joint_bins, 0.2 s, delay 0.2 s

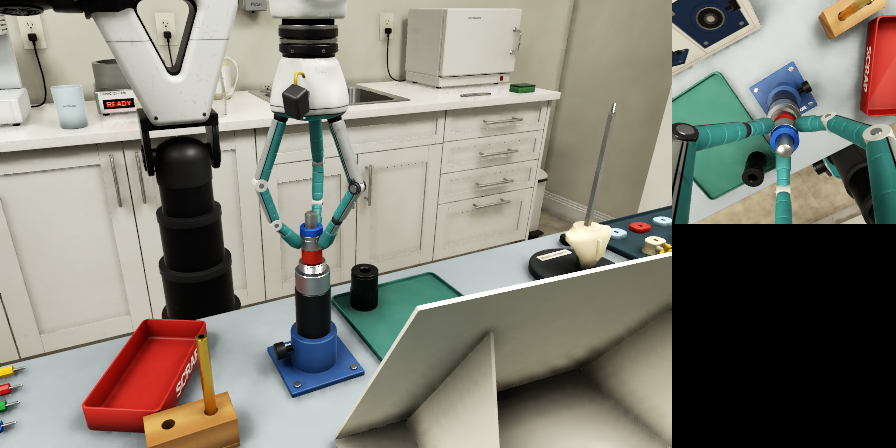R joints 104 14 -103 118 96 -76 -109, 434 88 187, 0 0 -100, -86 -51 0, 23, tips 0 -17 198, 16 9 199, -16 8 198. Torso joints 379. Base. Camera 927 -98 432, -84 37 -40, 40 91 0

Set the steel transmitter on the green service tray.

128 118 132 120 132 125 128 12 128 128 128 128 128 128 128 128 128 128 128 128 128
